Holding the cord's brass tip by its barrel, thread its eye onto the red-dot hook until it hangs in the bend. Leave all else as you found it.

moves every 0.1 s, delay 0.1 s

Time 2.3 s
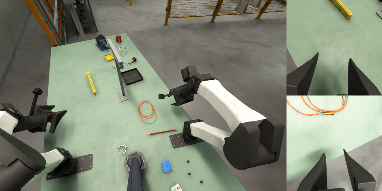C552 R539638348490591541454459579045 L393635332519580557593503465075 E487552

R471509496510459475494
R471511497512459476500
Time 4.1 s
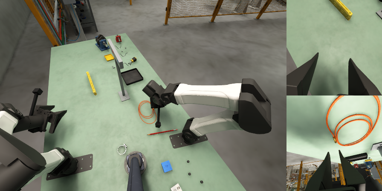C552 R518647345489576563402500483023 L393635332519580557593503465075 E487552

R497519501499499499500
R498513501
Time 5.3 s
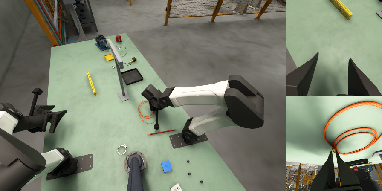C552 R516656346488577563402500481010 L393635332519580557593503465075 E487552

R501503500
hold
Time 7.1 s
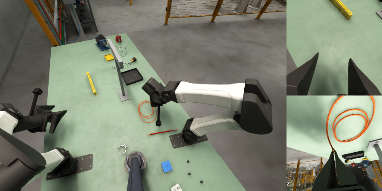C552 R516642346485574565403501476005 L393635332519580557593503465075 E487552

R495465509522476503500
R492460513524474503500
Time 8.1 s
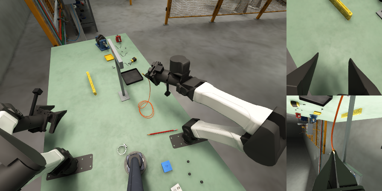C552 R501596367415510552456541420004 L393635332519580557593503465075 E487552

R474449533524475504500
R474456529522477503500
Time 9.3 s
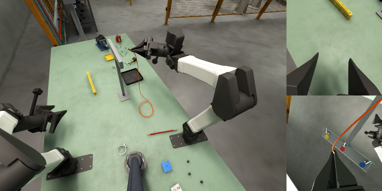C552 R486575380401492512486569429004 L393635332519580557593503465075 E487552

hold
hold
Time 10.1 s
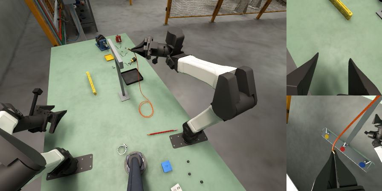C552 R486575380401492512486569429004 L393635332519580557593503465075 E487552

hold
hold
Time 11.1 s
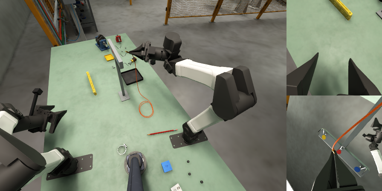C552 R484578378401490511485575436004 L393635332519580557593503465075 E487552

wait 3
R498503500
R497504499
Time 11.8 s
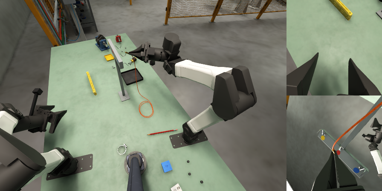C552 R483579378401490511485575435004 L393635332519580557593503465075 E487552

R498504499
R498504500
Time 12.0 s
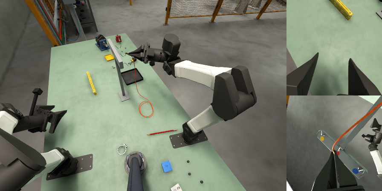C552 R483579377401490511485575435004 L393635332519580557593503465075 E487552

R497505500
R497505499
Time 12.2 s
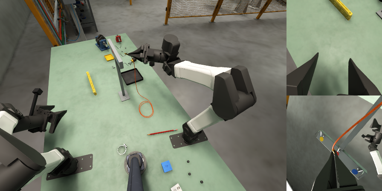C552 R482580377401490511485575435004 L393635332519580557593503465075 E487552

R498504499
hold
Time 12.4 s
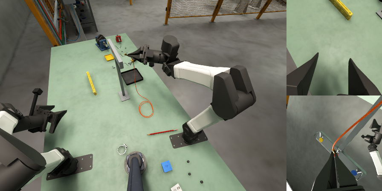C552 R482581377401490511485575435004 L393635332519580557593503465075 E487552

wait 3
R497504500498501505500
R495506499496500510500
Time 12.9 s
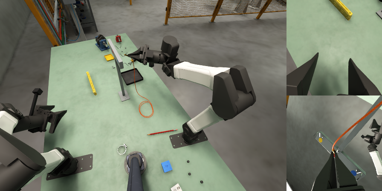C552 R482581377401490511485575435004 L393635332519580557593503465075 E487552

R494507498494500513500
R495504498494500514500
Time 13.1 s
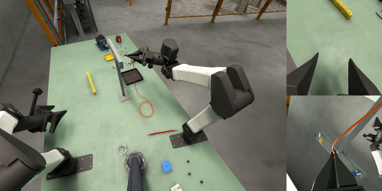C552 R481582377402485512481572433004 L393635332519580557593503465075 E487552

R496502499494501514500
R496503500494501512500
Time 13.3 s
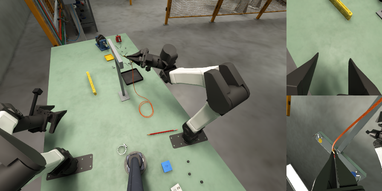C552 R480583376404476512474567431004 L393635332519580557593503465075 E487552

R497502501495501508500
R497502501
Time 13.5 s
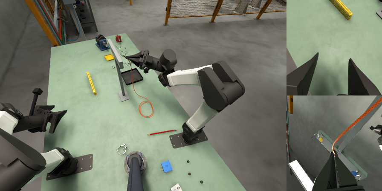C552 R480583376406468513469563428004 L393635332519580557593503465075 E487552

hold
hold
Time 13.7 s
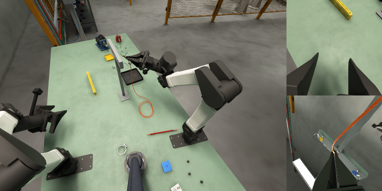C552 R480583375407466514467561427004 L393635332519580557593503465075 E487552

R497502502499500501520
hold
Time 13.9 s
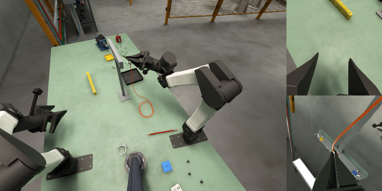C552 R480583375407466513467560427004 L393635332519580557593503465075 E487552

hold
hold
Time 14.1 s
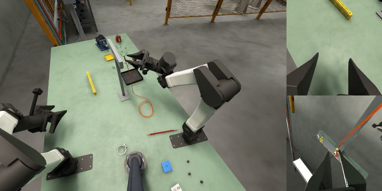C552 R479584376407466513467560427024 L393635332519580557593503465075 E487552

R501500500
R507501500
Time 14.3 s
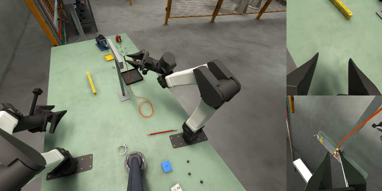C552 R479584376407466513467560427024 L393635332519580557593503465075 E487552

R515500498
R523497496
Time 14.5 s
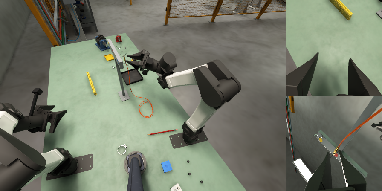C552 R481584375407466514467560427024 L393635332519580557593503465075 E487552

R528491496500501500500
R529485495
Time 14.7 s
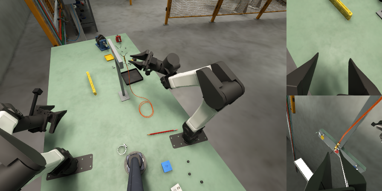C552 R486584375407466514467559427024 L393635332519580557593503465075 E487552

R523486496
R513492497
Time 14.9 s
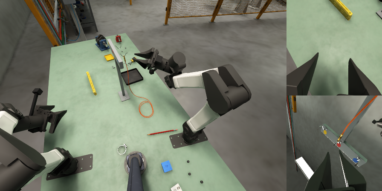C552 R492580374407466515466560427024 L393635332519580557593503465075 E487552

hold
hold
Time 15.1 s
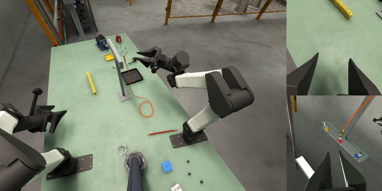C552 R493579374407466515466560427024 L393635332519580557593503465075 E487552

hold
hold
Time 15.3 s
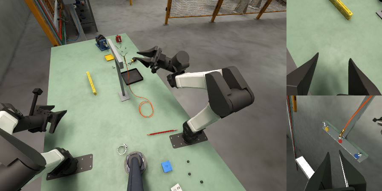C552 R493579374407466515466560427024 L393635332519580557593503465075 E487552

hold
hold
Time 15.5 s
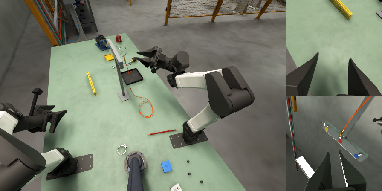C552 R493579374407466515466560427024 L393635332519580557593503465075 E487552

hold
hold
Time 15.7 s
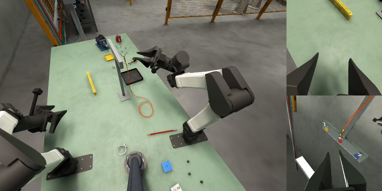C552 R493579374407466515466560427024 L393635332519580557593503465075 E487552

hold
hold
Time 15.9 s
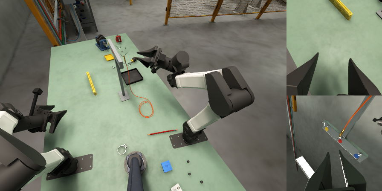C552 R493579374407466515466560427024 L393635332519580557593503465075 E487552

hold
hold
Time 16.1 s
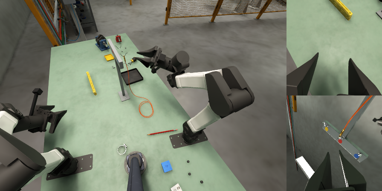C552 R493579374407466515466560427024 L393635332519580557593503465075 E487552

hold
hold
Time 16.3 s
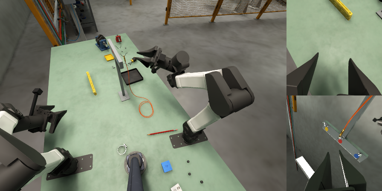C552 R493579374407466515466560427024 L393635332519580557593503465075 E487552

hold
hold
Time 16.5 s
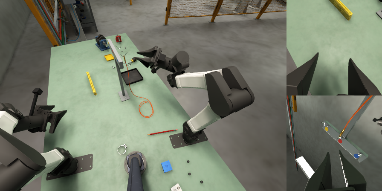C552 R493579374407466515466560427024 L393635332519580557593503465075 E487552

hold
hold
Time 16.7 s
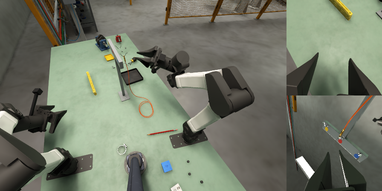C552 R493579374407466515466560427024 L393635332519580557593503465075 E487552

done
